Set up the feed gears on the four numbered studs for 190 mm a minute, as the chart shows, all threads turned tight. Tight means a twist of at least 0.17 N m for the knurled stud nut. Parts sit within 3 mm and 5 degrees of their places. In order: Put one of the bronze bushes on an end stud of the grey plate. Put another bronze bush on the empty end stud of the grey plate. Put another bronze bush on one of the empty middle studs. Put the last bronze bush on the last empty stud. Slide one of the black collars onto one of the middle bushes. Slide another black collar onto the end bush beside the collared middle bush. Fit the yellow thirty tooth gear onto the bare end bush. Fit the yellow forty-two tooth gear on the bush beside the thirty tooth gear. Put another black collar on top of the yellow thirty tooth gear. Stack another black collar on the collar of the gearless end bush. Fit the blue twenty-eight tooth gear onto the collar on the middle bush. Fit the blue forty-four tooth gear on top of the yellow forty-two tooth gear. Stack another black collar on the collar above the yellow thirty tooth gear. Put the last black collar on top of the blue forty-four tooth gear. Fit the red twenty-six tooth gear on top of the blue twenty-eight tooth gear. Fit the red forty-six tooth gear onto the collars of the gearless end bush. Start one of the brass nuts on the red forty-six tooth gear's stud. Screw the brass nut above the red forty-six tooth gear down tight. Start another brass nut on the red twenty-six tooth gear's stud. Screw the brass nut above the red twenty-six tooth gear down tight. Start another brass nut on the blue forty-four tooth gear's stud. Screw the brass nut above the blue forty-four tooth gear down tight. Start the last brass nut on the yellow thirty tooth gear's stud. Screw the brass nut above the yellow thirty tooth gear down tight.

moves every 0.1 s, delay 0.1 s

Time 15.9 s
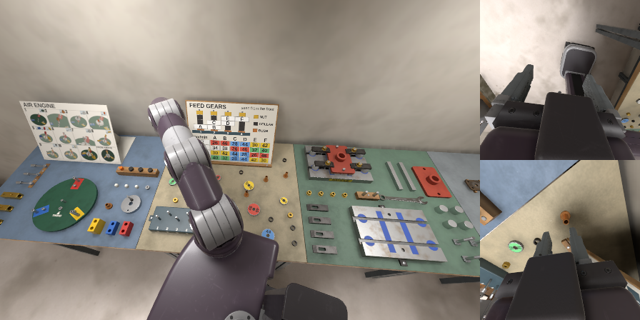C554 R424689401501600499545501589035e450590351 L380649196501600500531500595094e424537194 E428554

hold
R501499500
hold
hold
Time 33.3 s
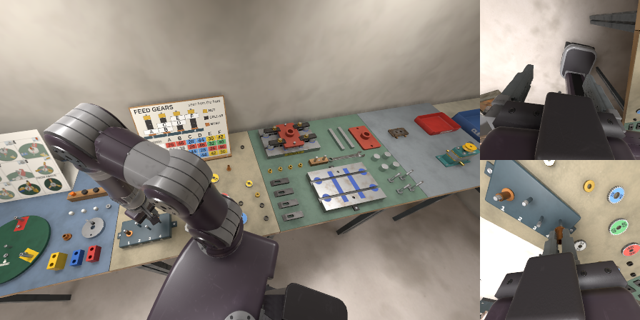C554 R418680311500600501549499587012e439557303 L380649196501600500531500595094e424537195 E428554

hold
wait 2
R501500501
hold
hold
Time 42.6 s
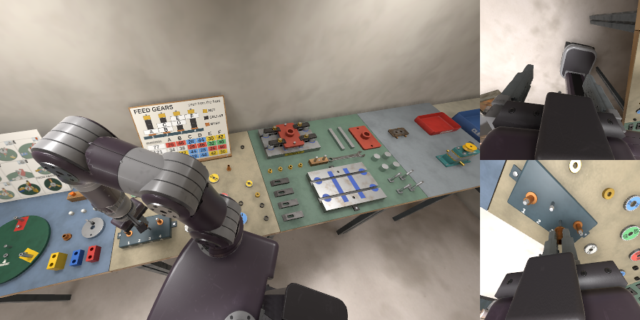C554 R409680304500600500544500590012e436559297 L380649196501600500531500595094e423537195 E428554

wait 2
R501501500
R501502500
R501504500
R501505500
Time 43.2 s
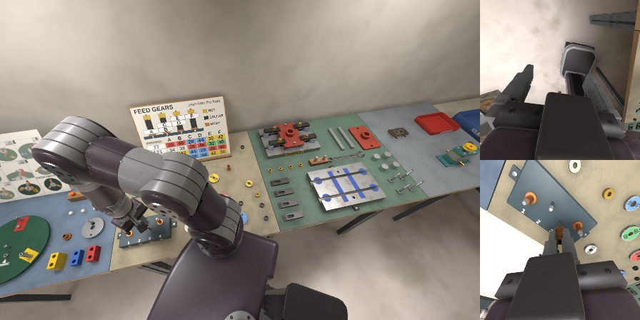C554 R409681305500600500544500590012e436559297 L380649196501600500531500595094e423537195 E428554

R501504500
hold
hold
hold
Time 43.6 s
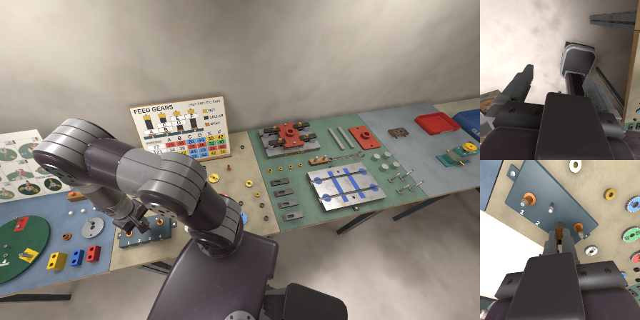C554 R409682305500600500544500590012e435561298 L380649196501600500531500595094e423537195 E428554

hold
R501517500
R501533500
R501529500
R500514500
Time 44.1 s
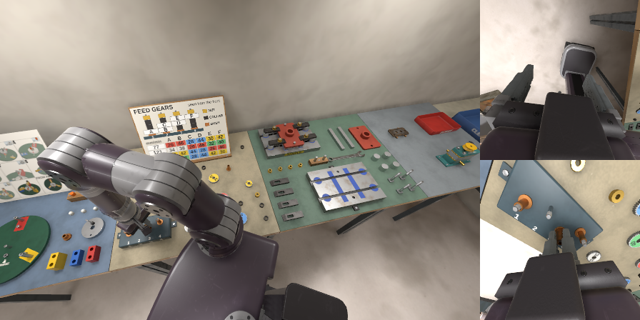C554 R409691305500600500544500590012e431566299 L379649196501600500531500595094e423537195 E428554

hold
hold
hold
hold
R501500500500500500512
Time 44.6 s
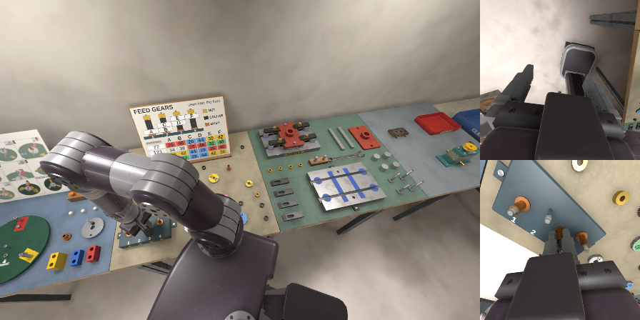C554 R409693305500600500544500590012e429569299 L380649196501600500531500595094e423537195 E428554

hold
hold
hold
R501486499
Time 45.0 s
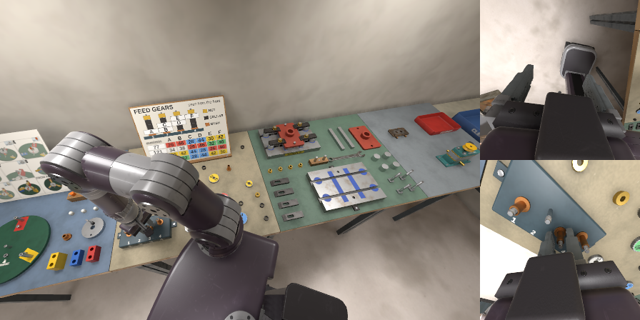C554 R409693305500600500544500590024e429569299 L380649196501600500531500595094e423537195 E428554

R501464499
R508461509
R521479527
R531496541
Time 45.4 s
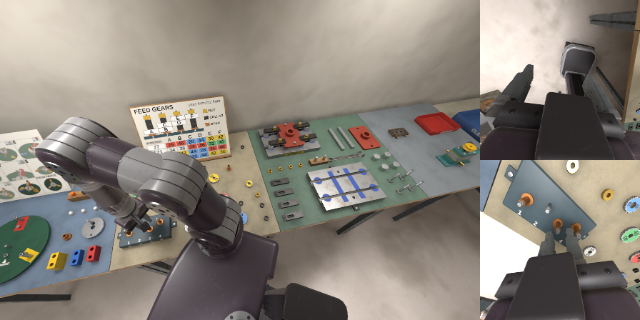C554 R411681307499600500544500590024e435561299 L380649196501600500531499595094e423537195 E428554

R535503546
R535503545501500500503
R537503544
R538502542
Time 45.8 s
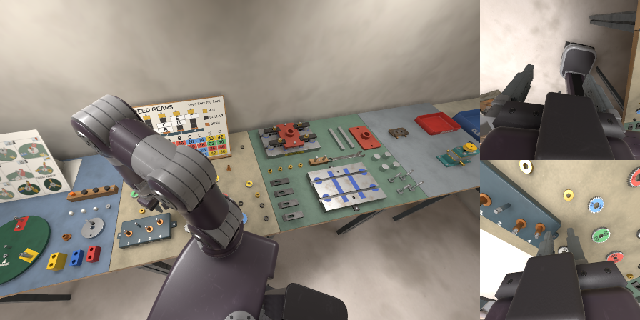C554 R425682325499600500544501590027e443559311 L380649196501600500531499595094e423537194 E428554

R539503541
R540503541500500499503
R540503541
R540503540501499499500
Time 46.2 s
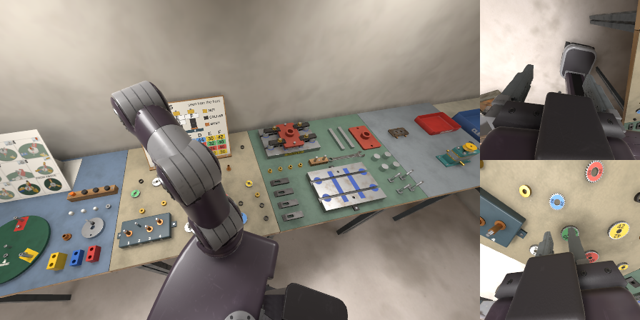C554 R439684340499600499544501590030e453560324 L380649196501600500531499595094e423537195 E428554

R541504539
R543504538501500499503
R544504537
R544504536
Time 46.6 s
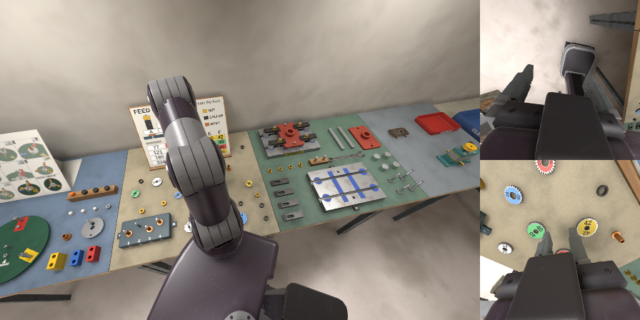C554 R458685358499600499544501590033e465563334 L379649196501600500531499595094e423537195 E428554

R544504536
R545505535501499499500
R545505534
R541506529
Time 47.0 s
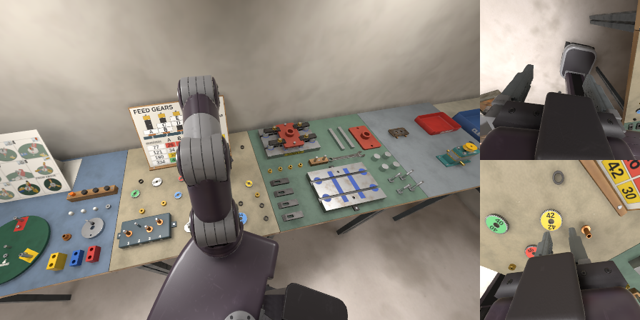C554 R476688372499600499543501590033e478567343 L379649196501600500531500595094e423537194 E428554

R534507523
R522506514
R510502506
hold
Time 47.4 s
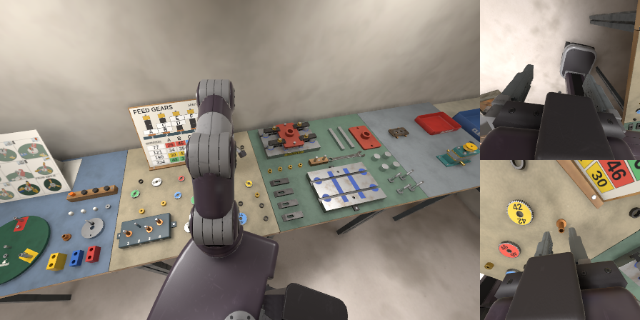C554 R487690380500600499543501590033e486572347 L379649196501600500531500595094e423537194 E428554

hold
hold
hold
R501499499
R501499498
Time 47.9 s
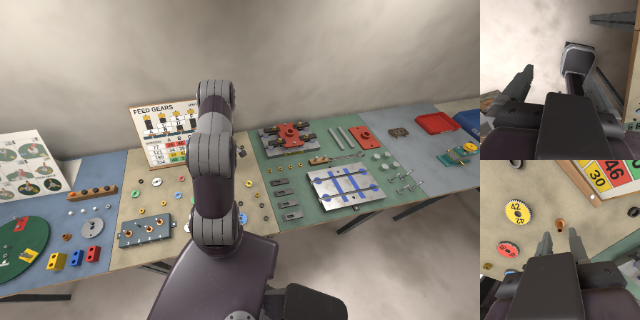C554 R488690381500600500543500590033e487572348 L379649196501600500531500595094e423537194 E428554

hold
hold
hold
R500514499
R500527499
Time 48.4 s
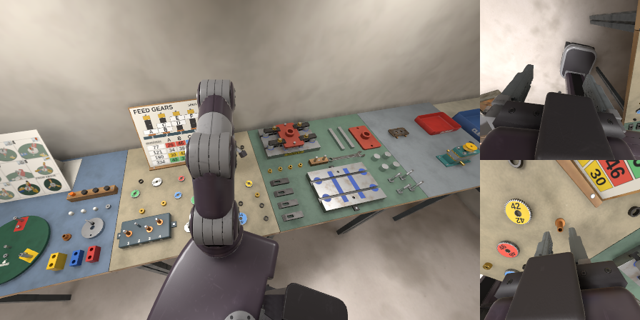C554 R488690381500600500543500590033e487572348 L379649196501600500531500595094e423537194 E428554

R500525499
R500514500
R500505499
hold
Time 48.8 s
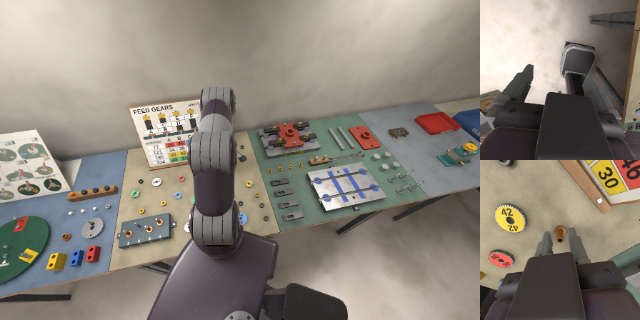C554 R488700381500600499543501590033e487580351 L379649196501600500531500595094e423537194 E428554

R501499498
R501499498500500500467
R501500499
hold
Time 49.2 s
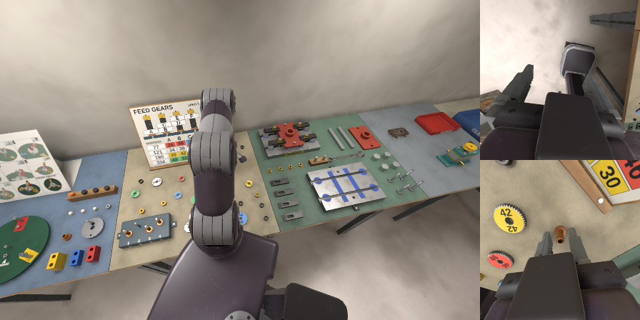C554 R488700381500600500543500590026e487580351 L379649196501600500531500595094e423537195 E428554

hold
hold
hold
R493490496
R483481492
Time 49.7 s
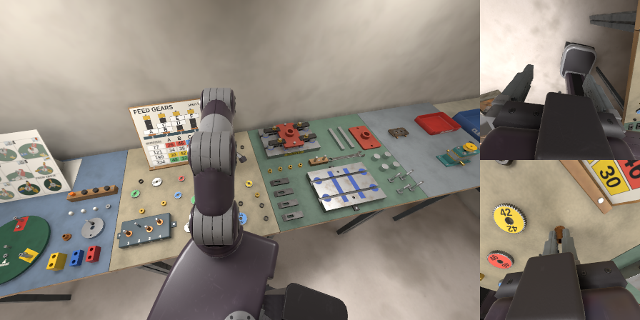C554 R488700380500600500543500590012e487580351 L379649196501600500531500595094e423537194 E428554

R469475486
R458476480
R451479476
R450482473500501501500
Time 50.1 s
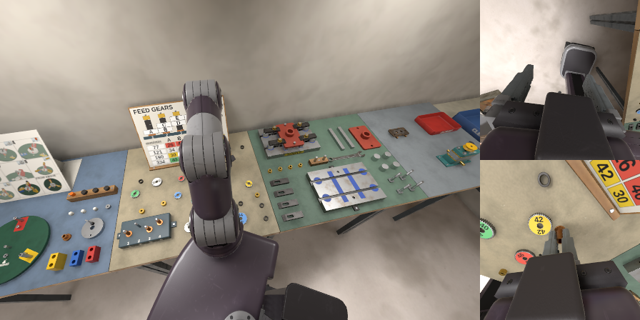C554 R473690375501600500543499590012e479571346 L379649196501600500531500595094e423537194 E428554

R451484471
R452486469
R452487467
R453488466
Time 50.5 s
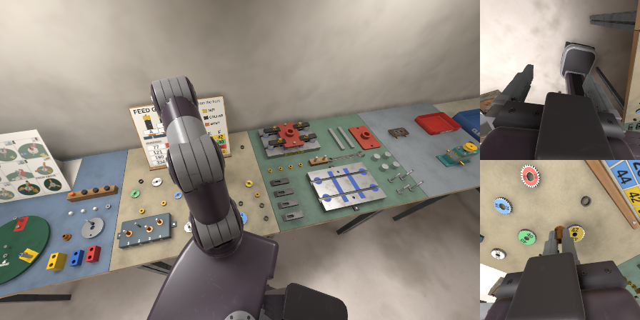C554 R455685365501600501544499590012e465565337 L379649196501600500531500595094e423537195 E428554

R454489464
R456490462
R457490461
R458492459
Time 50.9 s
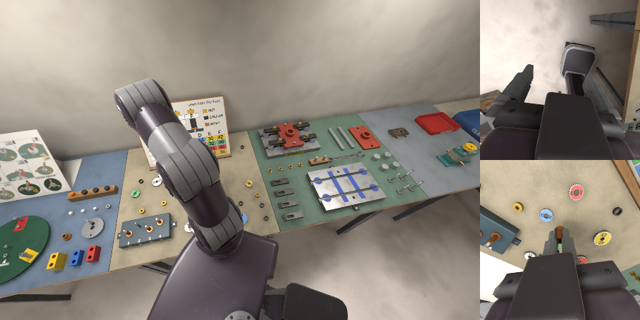C554 R436681351501600501544499590012e453561327 L379649196501600500531500595094e423537195 E428554

R459493458499501501500
R461493456
R463494455
R464496453
